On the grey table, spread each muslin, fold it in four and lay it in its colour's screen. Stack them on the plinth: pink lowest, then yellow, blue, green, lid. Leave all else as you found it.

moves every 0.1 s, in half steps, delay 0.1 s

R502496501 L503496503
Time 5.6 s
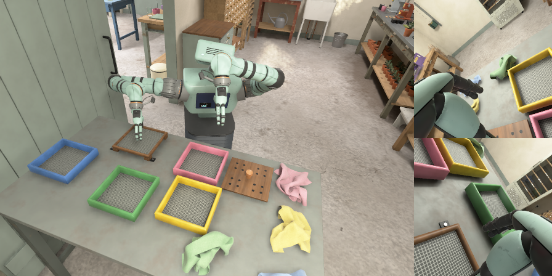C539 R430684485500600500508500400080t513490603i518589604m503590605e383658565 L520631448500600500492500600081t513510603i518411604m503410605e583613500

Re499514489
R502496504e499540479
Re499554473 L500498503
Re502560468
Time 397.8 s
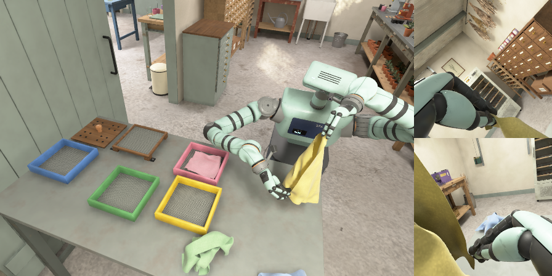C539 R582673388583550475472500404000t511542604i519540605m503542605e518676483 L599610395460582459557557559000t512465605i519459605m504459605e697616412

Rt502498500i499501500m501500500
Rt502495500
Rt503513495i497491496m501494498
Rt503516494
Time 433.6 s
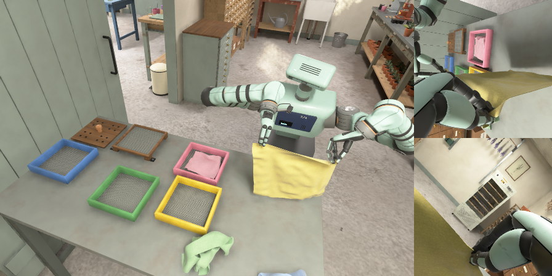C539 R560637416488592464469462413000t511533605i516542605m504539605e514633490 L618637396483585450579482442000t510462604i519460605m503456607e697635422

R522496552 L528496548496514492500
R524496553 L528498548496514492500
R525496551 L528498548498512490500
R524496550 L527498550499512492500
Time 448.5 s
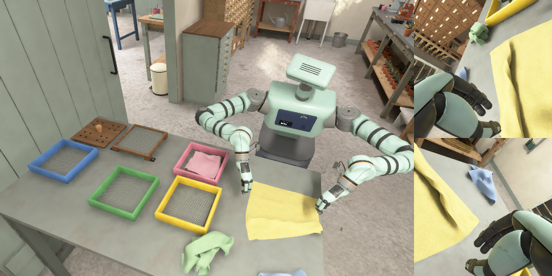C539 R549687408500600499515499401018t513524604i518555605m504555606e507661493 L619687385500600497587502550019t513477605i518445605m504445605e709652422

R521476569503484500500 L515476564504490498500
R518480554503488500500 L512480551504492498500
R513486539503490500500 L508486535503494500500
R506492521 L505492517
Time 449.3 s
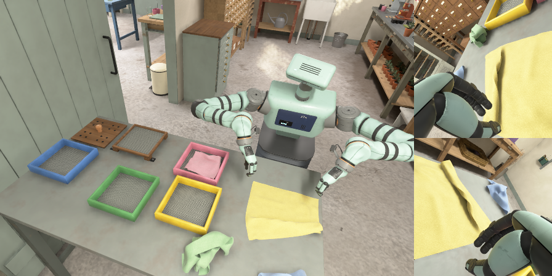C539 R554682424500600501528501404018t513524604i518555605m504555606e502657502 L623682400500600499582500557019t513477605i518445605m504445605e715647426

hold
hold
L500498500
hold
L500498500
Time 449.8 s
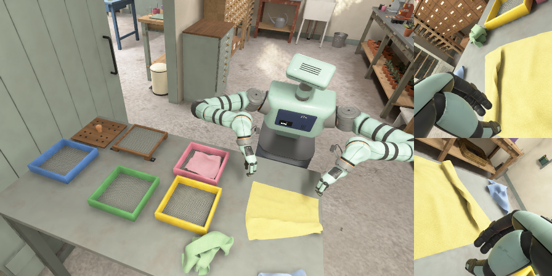C539 R554682424500600501528501404018t513524604i518555605m504555606e502657502 L622682400500600500582500557019t513477605i518445605m504445605e715647426

hold
hold
R517502498498498499500t500497500i500503500m500503499 L499502494t500496500i500503500m500503500
R535508495498496499500t500491500i500509500m500508499 L499510486500498500500t500494500i500505500m500505500
R550516492500494500500t500489500i500510500m500510500 L496516476t500498500i500501500m500501500
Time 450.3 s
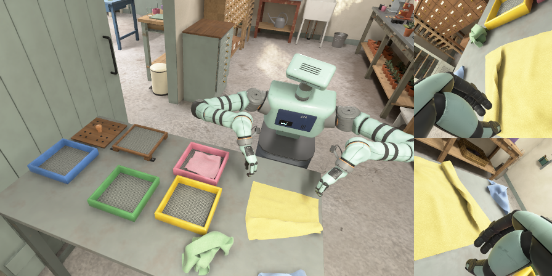C539 R555682424500600500529500404019t513524604i518555605m504556605e503657501 L622682399500600499582500557018t513476605i518446605m504446605e714647425

R563520489500492500500i500508500 L494520472500496500500t500494498i500504499m500502499
R567520487500490500500 L494522469500496500500t500499500i500502500m500502500
R566522489500490500500 L494522469500496500500t500495499i500504500m500502500
R566522489498490499500 L492520468500496500500t501492497i500505498m500503499
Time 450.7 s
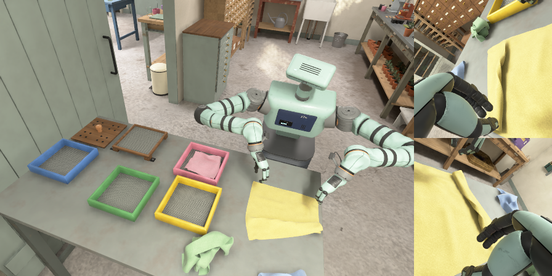C539 R568687421500600501535501406039t512514604i518565605m504565605e507660492 L621687393500600500581499559008t513470604i518450605m504449605e712650424

R567522487498490499500 L492520468499496502500t501487496i500508497m500504499
R566520489498490499500 L493522471497496500500t500503501i500498500m500500501
R567520490498490499500 L494522469498496499500m500499501
R567522490500490500500 L493522471500496500500
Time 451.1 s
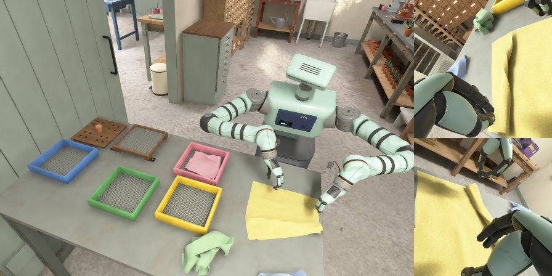C539 R582692418500600500542500409040t513513604i518566605m504565605e514664483 L619693386500600500579500561000t513464602i518454604m504452604e708654422

R566522489500492500500 L493522471499496502500
R566522489497492500500 L494520469499496502500
R563520489497490500500 L493520471500496500500
R549522491 L494520479498496499500
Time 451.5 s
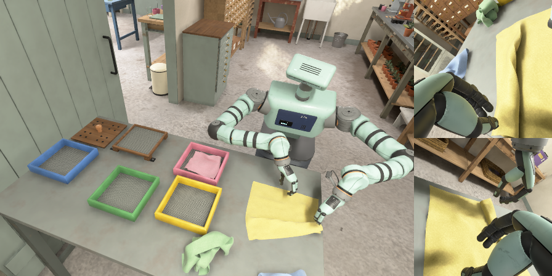C539 R599699414500600500549500413040t513513604i518566605m504565605e527669472 L617699377500600501577499564008t513471604i518450605m504451605e703658420

R536524493498496499500 L496522489
R525526497 L498522496
R518526497 L498520499
R515524497 L499518502
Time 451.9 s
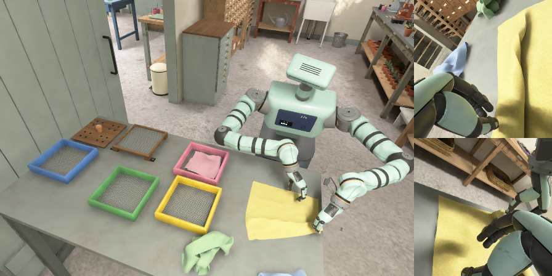C539 R606704412500600500551500414040t513513604i518566605m504565605e531672470 L617704375501600501576499565008t513471604i518450605m504451605e702661420

R511520499 L499518502
R504514501 L499514502
R499508502 L500510503
R499504502 L500506503
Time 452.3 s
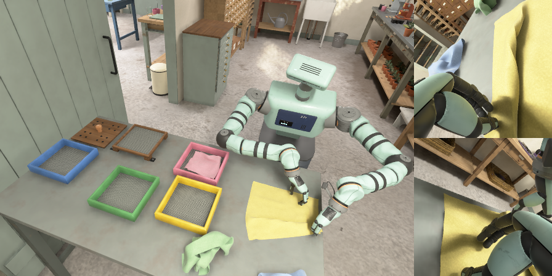C539 R608709411500600500551500414040t513513604i518566605m504565605e533676469 L616709374501600500576499565008t513471604i518450605m504451605e702664420

R500502503 L500502503
R500500503 L500500503
hold
hold
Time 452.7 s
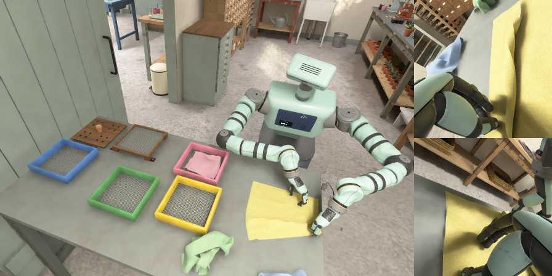C539 R608710411500600500551500414040t513513604i518566605m504565605e533677469 L617710374501600500576499565008t513471604i518450605m504451605e702664420

hold
R500498503 L499498504499500502500
R499500504 L498500506
R499500504501500498500
L499498504
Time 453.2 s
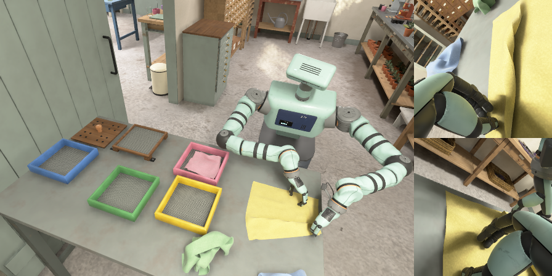C539 R608711412500600499551499414040t513513604i518566605m504566605e533677469 L616710375500600500576500565008t513471604i518450605m504451605e702664420

hold
hold
L497498497
R499500502 L493498492
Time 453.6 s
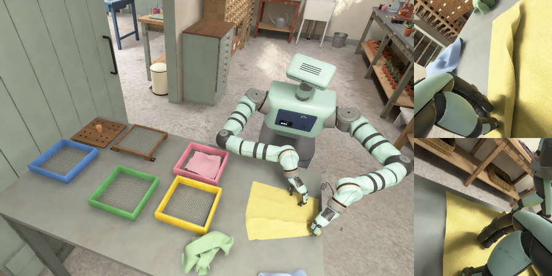C539 R608711412501600500551500414040t513513604i518566605m504566605e533677469 L616710375500600500576500565008t513471604i518450605m504451605e702664420

L491500485
L490500481
L488500480
L489502478
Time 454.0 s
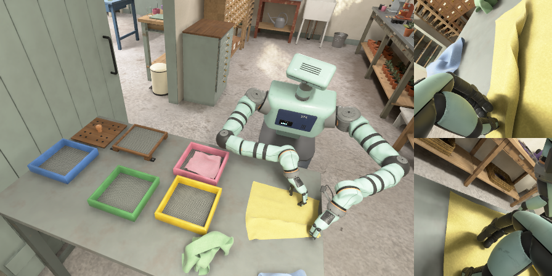C539 R608711412501600500551499414040t513513604i518566605m504566605e533677469 L614710371500600500576500565008t513472605i518450605m504451605e698665419

Rt500500501m499500500 L489502478m500499500
L489502478t499499500
L489502478
L489502478t498498499
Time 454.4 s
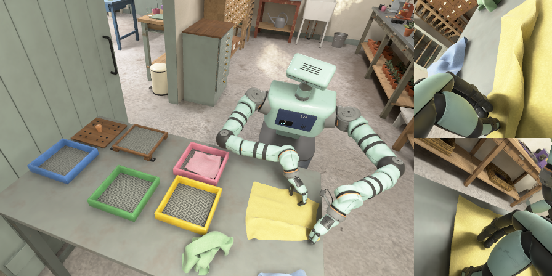C539 R608710412501600500551500414039t513514605i518566605m503566605e533677469 L612710366500600500576500565010t514473605i518450605m504450605e693666418

Rm501500500 L486502479
L486502479t498497499
Rt501499500 L489502478t498497499
L488502480t500495499i500501500m500501500
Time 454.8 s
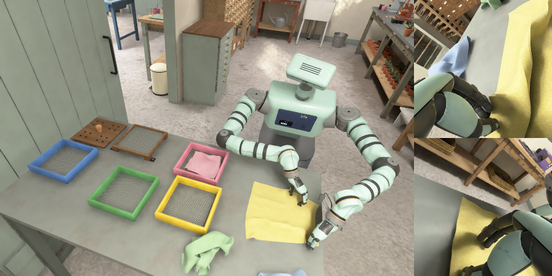C539 R608710412501600500551500414039t513514605i518566605m503566605e533677469 L609710362500600500576500565009t513472604i518450605m504450605e689666418

Rt500498499 L488500480t501491498i500504499m500503499
L488500480t502487496i500507497m500504498
L488500480i500506498
Rt500499500 L488498480t500496498i500502499
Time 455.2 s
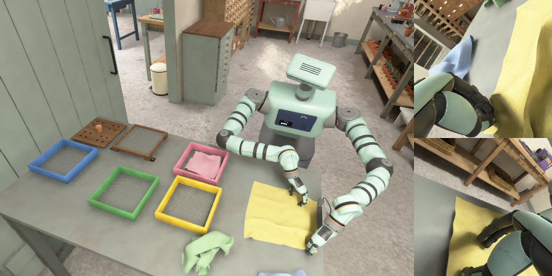C539 R608711412501600500551500414040t513513604i518565605m504565605e533677469 L606711356500600500576500565000t513463602i518455603m504453604e681667418

L487496481t500501500i500500501m500500501
L488498483t500502501i500499501m500499501
L492498488t500508503i500495502m500497502
L495498493i500494502m500497501
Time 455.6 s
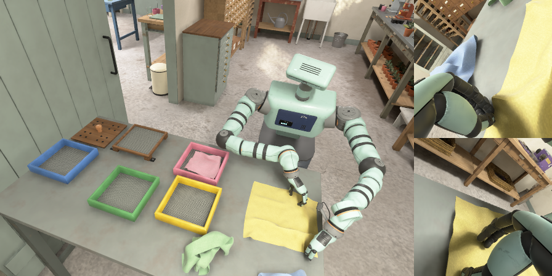C539 R608711412501600500551500414040t513513604i518565605m504566605e533677469 L604711352500600500576500565000t513465603i518455604m504453604e675667418

L497498497500500500500i500493502
Rm499500500 Lt500505501i500497501
Lt500505501
Rm499500501
Lt499504501
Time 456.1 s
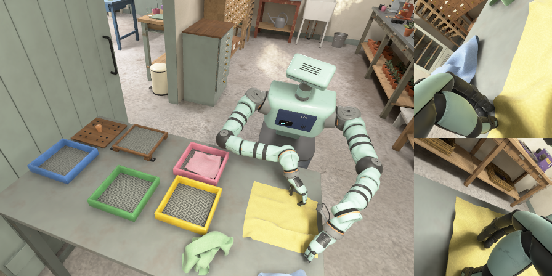C539 R608711412501600500551500414040t513513604i518566605m503565605e533677469 L603711351500600500576500565008t513470604i518450606m504450605e672667418

Lt499504501
hold
Rt500501500
Rm501501500
L502502501
L500502497
L498502493
L496502492t499502500i500501500
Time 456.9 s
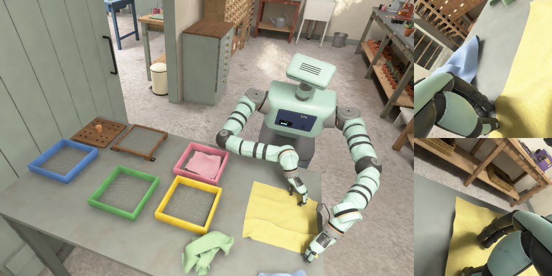C539 R608711412501600500551499414040t513513604i518566605m504566605e533677470 L603710350500600500576500565010t513472605i518449606m504450605e671667419

L499502492
L499504492t499499499
L498504493
L498504496497500500500t499497499
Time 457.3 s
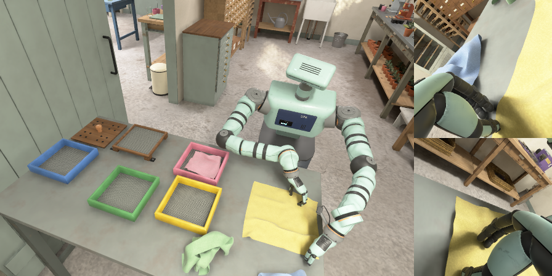C539 R608711412501600500551500414040t513513604i518566605m504566605e533677469 L602710348500600501576500565012t513475605i518450606m504450605e666666419

Rt500500501m500501501
Lt500497500i500499500
Lt501497499i500503499m500501499
Rt500499500 Lt501498500i500499500m499500500
R500500500 L502502504m500500501
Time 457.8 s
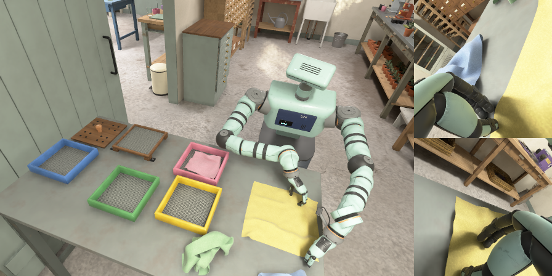C539 R608710412501600500551500414039t513513605i518566605m504566606e533677469 L602711347500600500576500565007t512471604i518452605m503451605e664666420

R499492502500502500500 L502494504i500497501m500499501
R496484502 L505484504i500497500
R493472505499502502500m500500499 L505470504i500499500
R492462507500504503500 L505460507
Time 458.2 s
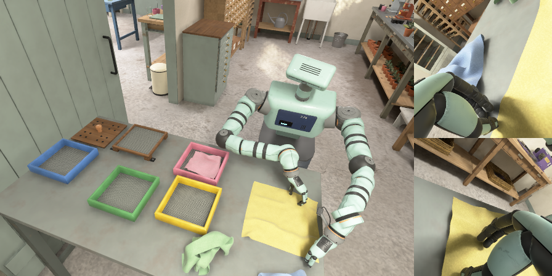C539 R607708412500600500550500413041t513512605i518566605m504566606e532675469 L602708346500600500576500565008t513471604i518450605m503450606e665664419

R489460507502504501500 L507458511500498500500i500501500
R483462505500506500500t500501500 L510460516
R463466504500508500500 L518466532e550486492
R445472504500510500500 L524472553
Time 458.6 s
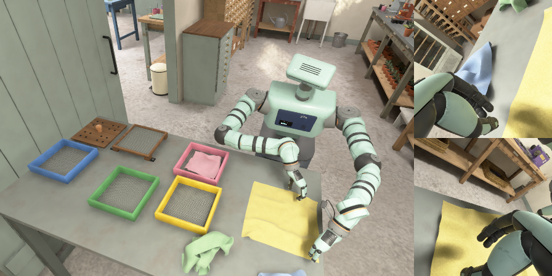C539 R602700412500600500546500411040t513513605i518566605m504566605e529669470 L604700350500600499575500566008t513471604i518450605m503450606e673661418

R437474505500512500500 L530474565
R434474505500512500500 L530472568
R434472505500512500500 L531474566
R434474505502514501500 L530474565
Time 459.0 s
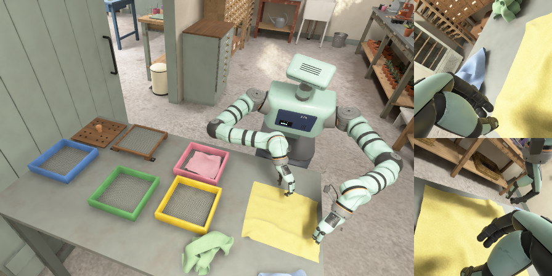C539 R588694413500600500537500407040t513513605i518566605m504566605e520665477 L611695363500600499575501566008t513471604i518451605m503450606e691658418

R435474504502514501500 L528474564
R435472504500512500500 L528474564
R437474505499512502500 L528474564
R437474505499512502500 L528474564
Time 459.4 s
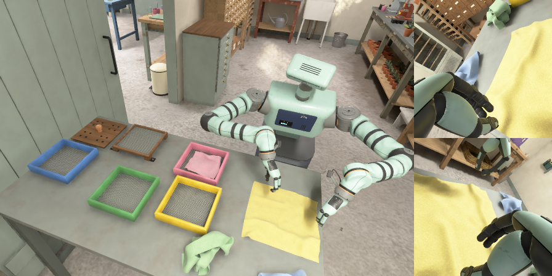C539 R575690414500600500529500404040t513513605i518566605m504566605e514662483 L616690375500600499575501566008t513471604i518451605m503450606e700655420

R434472505502512501500 L528472564
R435474504502512501500 L528472564
R448478504500510500500 L522478552
R463484504500508500500 L515484535
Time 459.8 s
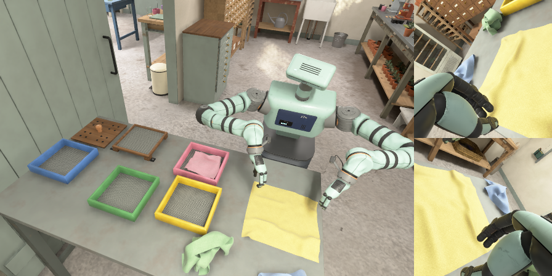C539 R560684415500600500520500402040t513513605i518566605m504566605e507657492 L623685390500600499575501566008t513471604i518451605m503450606e712649424

R482492503 L508490519
hold
R500498500
hold
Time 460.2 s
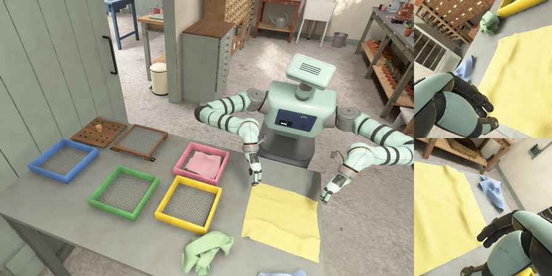C539 R558683415500600500518500402040t513513605i518566605m504566605e507657493 L624684392500600500575500566008t513471604i518451605m503450606e713649425

hold
hold
R502506494499508502500t500496499i500504500m500504500 L497506495500492500500t500506500i500495500m500495499
R503518487499518502500 L493518484500484500500t500511500i500489500m500490499
R502528478498526499500t500496500 L487528474500474500500t500516500i500484500m500485500
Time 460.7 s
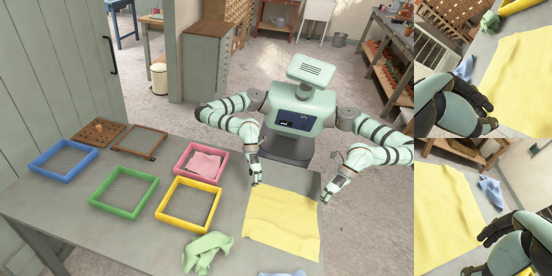C539 R558684414499600500516500401041t513513605i518566605m504567605e507657493 L623685391500600500574500567009t513471604i518450605m503449605e713649424

R503534471498530499500t500498500 L486534470499468502500t500516500i500484500m500485500
R506538471499534502500 L484536469499466502500m500489500e463510485
R506536471499536502500 L484536469499466502500m500494500
R504536470497534500500 L484536469497466500500
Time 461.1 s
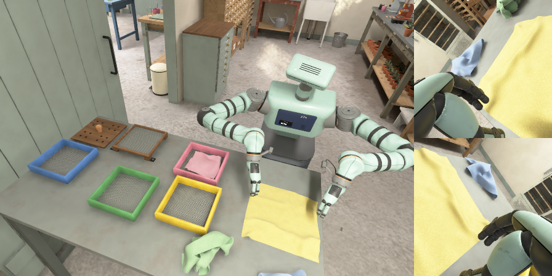C539 R558692408500600500493500400048t513509604i518569605m504570605e511660487 L620692385500600500557500582043t513488604i518433605m503433605e707651422

R504538473497532500500 L483536471498466499500
R504536480497526500500 L486534479500474500500
R502532488499516502500 L493532487499484502500
R501530496 L498530496497492500500
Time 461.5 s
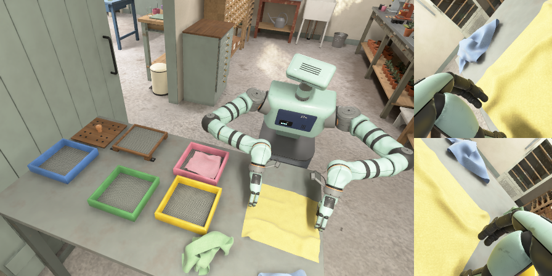C539 R559701402500600499470499405048t513509604i518569605m504570605e516663481 L616701378500600501537500593047t513491604i518431605m503431605e698654419

R502526501 L499528502
R500520503 L500522503
R500514503 L500514503
R500506503
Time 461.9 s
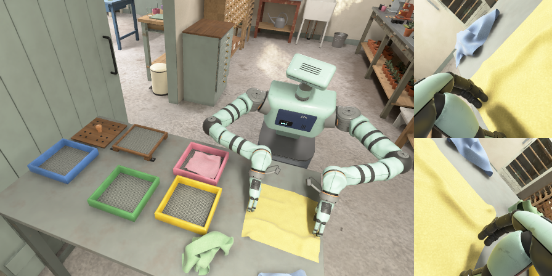C539 R559707401499600499467499405048t513509604i518569605m504570605e517667480 L616707377500600499533501594047t513491604i518431605m503431605e697658419

hold
L502496501
hold
hold
R502500501 L500500503
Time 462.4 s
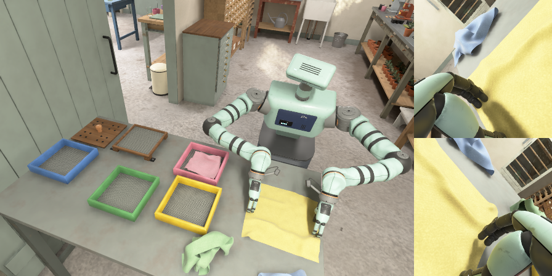C539 R559709401499600499467499405048t513509604i518569605m504570605e517667480 L616709377500600499533501594047t513491604i518431605m503431605e697659419

R500502503498502499500 L500502503
R500504503 L502504501
R499506502501500498500 L502506501
R500506500501500498500 L500506503
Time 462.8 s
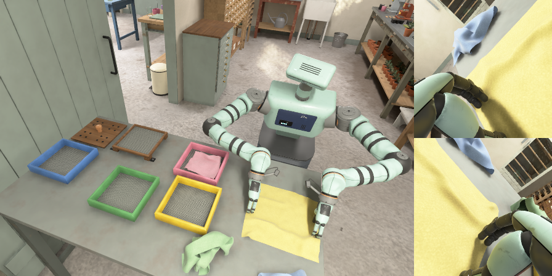C539 R559710401500600499467499406048t513509604i518569605m504570605e517668481 L616710377500600499533501594047t513491604i518431605m503431605e697659419

R502502501 L500502503
R500500503 L502500501
R500500503
hold
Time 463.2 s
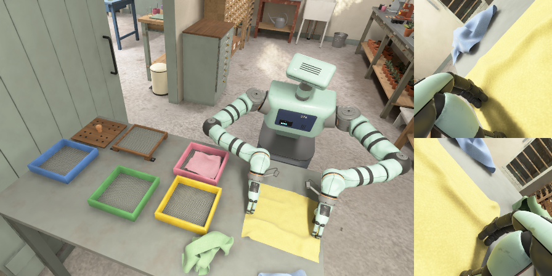C539 R559711401500600499467499406048t513509604i518569605m504570605e517669481 L616711377500600499533501594047t513491604i518431605m503430605e697660419

hold
R502502501t500506500i500494500m500495500 L500502503t500493500i500506500m500505500
Rt500512500i500489500m500489500 L500504503t500488500i500511500m500511500
R500504503i500488500m500488500 Lt500487500i500512500m500512500
Rt500512500i500489500m500488500 Lt500488500i500511500m500512500
Rt500510500i500495500m500495500 L500506497t500491500i500505500m500505500
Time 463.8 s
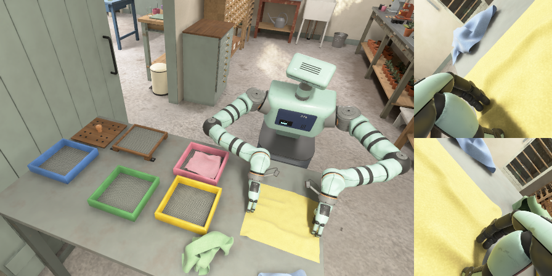C539 R559710401500600499467499406033t512515604i518561605m504561605e517669481 L616710378500600499533501594032t513484604i518440605m503439605e697660419

Rt500503500i500496500m500495500 Lt500497500i500504500m500504500
Rt501504500 Lt500496500
Rt501502500m500499500 Lt501498500m500501500
Rt501508498i500495498m500499499 Lt501492498i500505498m500502499
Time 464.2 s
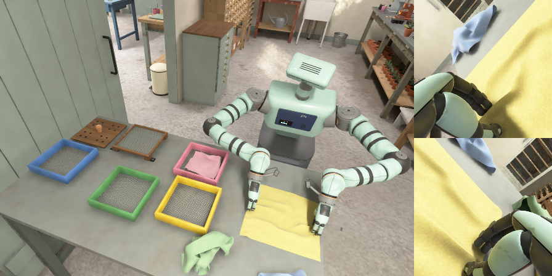C539 R559710401500600499467499406021t512520605i518554605m504554605e517669481 L616710377500600500533500594021t512479605i518446605m503445605e696660419

Rt502514497i500492498m500497499 Lt501486496i500509497m500504498
Rt502515496i500491498m500496499 L500506500t502485496m500505498
hold
Rm500497500 Lt501494499
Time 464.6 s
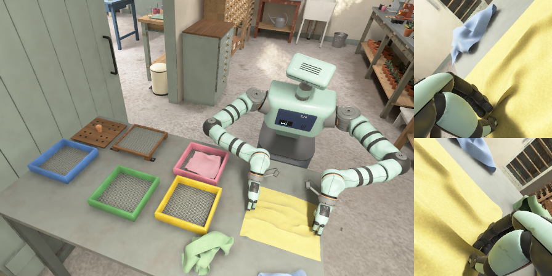C539 R559711401500600499467499406003t514532602i518546603m504551604e517669480 L616711377500600500533501594005t514469602i518453603m503449603e696660419

Rt500501500i500499500 Lt500496499i499503500
Rt499498501i500501500m500500501 Lt500498500i499502500m500501501
Rt500502500i499498499m500499500 Lt500496499i500504500m500502501
Rt500505499i499496499m500498500 Lt500494498i500505499
Lm500503500
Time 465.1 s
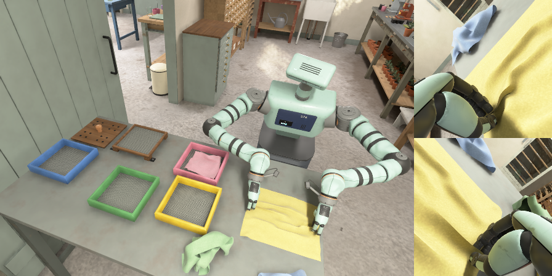C539 R559711401500600499467499406000t513534602i517545603m504548603e517669481 L616711377499600499533501594002t514468602i518455604m503452604e697660419

Rt500506498m500498500 Lt500493498i500505498
Ri500495499m500498500 Lm500503499
Li499505498
Rt501507498
R502502501i500494498m500499500 Lt500492498
Rm500499500
Rt501508498m500498500 Li500506498
Ri500493498 Lt501492497m500503499
R502500501 L502500501i500507498
R502494501502502501500t500508497m500498499 L502496501500502500500
